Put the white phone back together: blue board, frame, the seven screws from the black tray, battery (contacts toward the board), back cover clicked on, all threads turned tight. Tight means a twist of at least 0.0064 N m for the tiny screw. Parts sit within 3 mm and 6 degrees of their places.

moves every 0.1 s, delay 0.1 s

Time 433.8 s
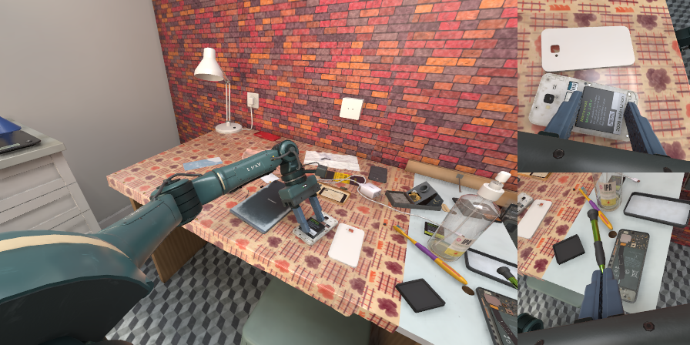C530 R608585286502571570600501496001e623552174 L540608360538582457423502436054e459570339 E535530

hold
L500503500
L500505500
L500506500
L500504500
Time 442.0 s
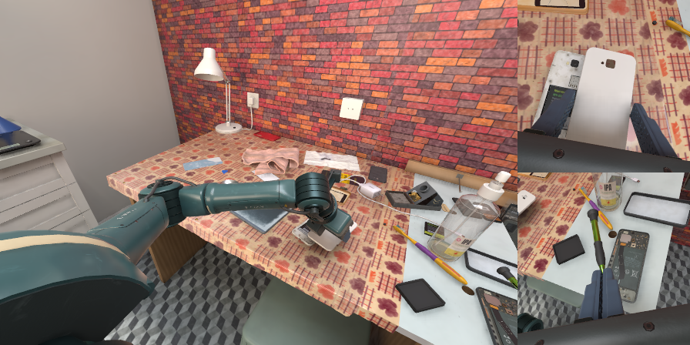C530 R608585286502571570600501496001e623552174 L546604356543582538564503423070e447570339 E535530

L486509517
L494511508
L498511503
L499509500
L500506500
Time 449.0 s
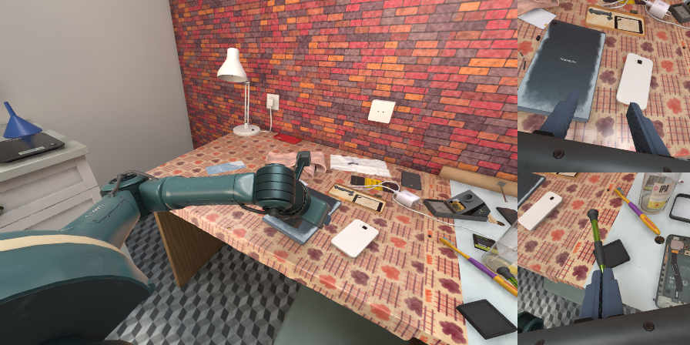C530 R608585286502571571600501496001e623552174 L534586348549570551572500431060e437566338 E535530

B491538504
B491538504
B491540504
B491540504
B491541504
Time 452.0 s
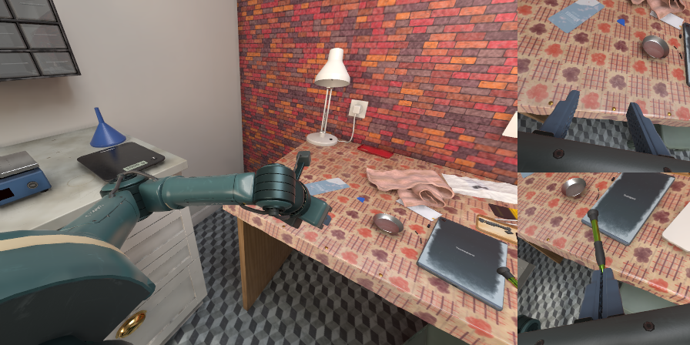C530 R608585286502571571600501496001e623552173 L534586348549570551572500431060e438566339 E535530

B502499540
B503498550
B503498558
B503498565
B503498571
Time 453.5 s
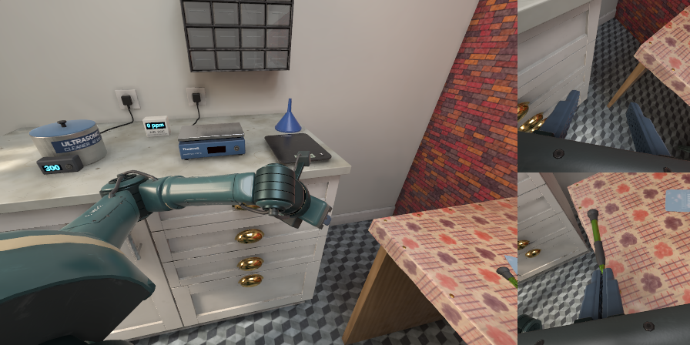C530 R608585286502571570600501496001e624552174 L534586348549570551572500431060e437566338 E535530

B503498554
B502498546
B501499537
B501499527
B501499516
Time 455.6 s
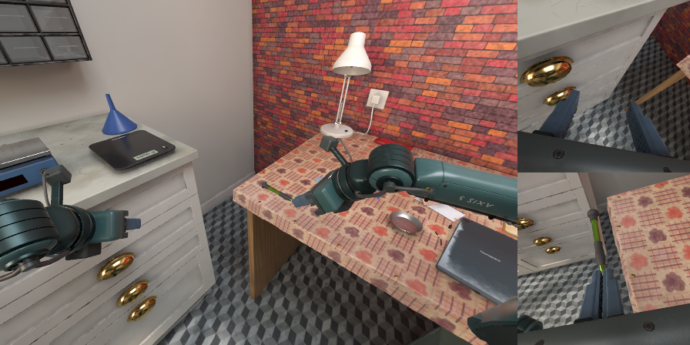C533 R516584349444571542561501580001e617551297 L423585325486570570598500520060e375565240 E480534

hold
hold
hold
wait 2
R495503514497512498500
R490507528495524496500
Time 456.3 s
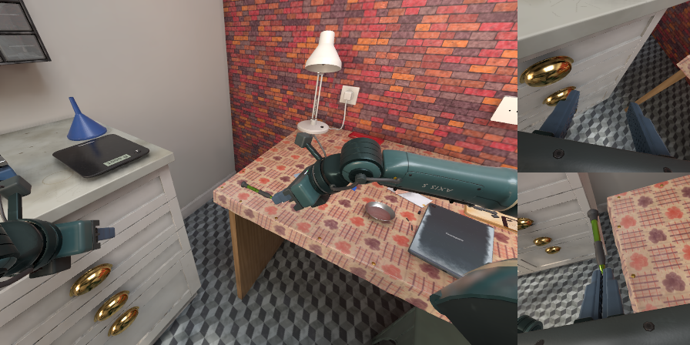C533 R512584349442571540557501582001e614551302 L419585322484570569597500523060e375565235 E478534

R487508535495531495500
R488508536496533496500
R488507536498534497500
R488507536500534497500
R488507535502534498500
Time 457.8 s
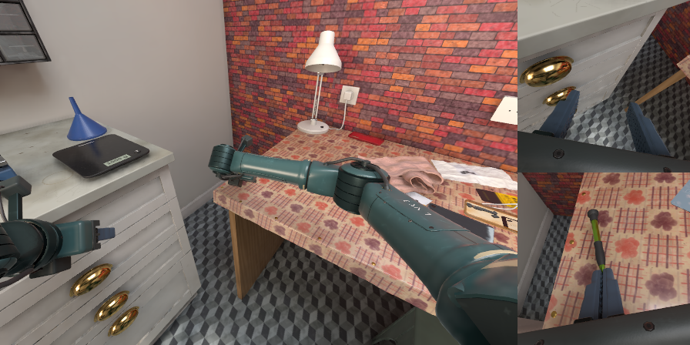C533 R492604400522571567595500469001e548561331 L420586322484570569597500523060e375565235 E478534

R500513501
R500510500
R500507500
R500504500
R500504500
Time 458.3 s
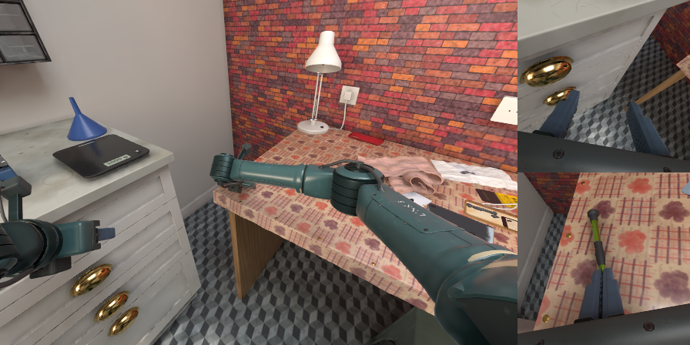C533 R492610401521571567595500470001e547562330 L419586322484570569597500523060e375565235 E478534

hold
hold
R500502500500500500515
hold
hold
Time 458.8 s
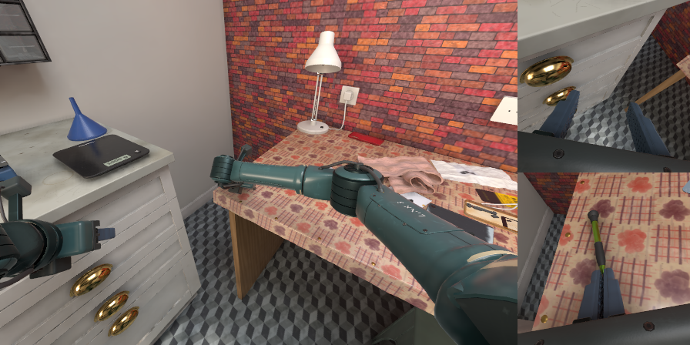C533 R492611401522570568595500469012e547562330 L419586322484570569597500523060e375565235 E478534

hold
R498498499
R497491496
R501478489500500500524
R507466480
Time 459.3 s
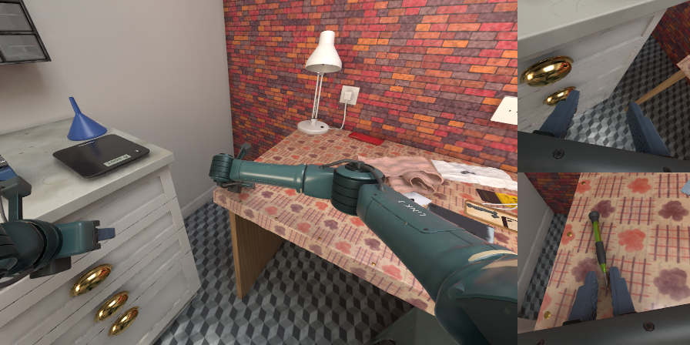C533 R492606398521570568595500470020e549561331 L419586322484570569597500523060e375565235 E478534

R511461474
R514461472
R513468475e521482502
R511476481e514480502
R507486488e509485501
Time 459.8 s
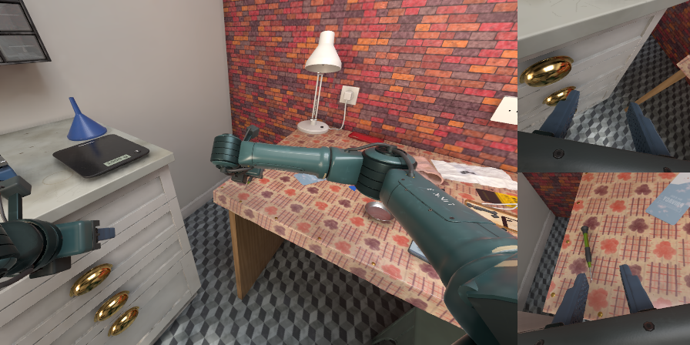C533 R497590387521570568595500470040e558554332 L419585322484570569597500523060e375565235 E478534

hold
hold
R500500500
hold
hold
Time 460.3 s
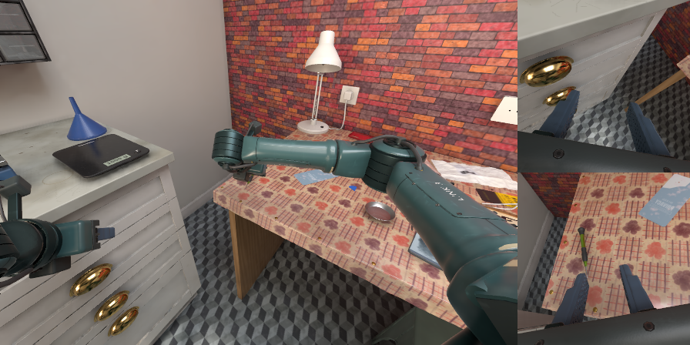C533 R498587384522570568595500470040e560550332 L419585322484570569597500523060e375565235 E478534

hold
hold
hold
hold
hold
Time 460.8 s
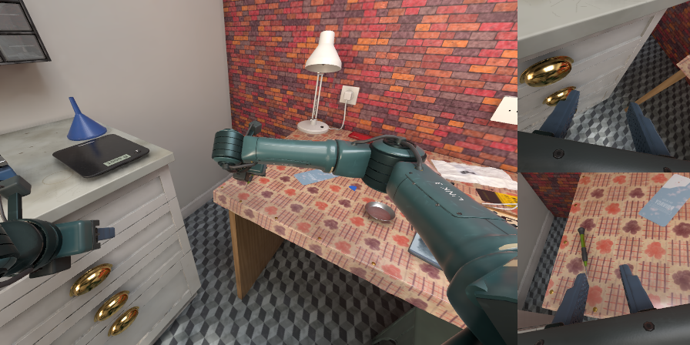C533 R499587384522570568595500470040e560550332 L419585322484570569597500523060e375565235 E478534

done
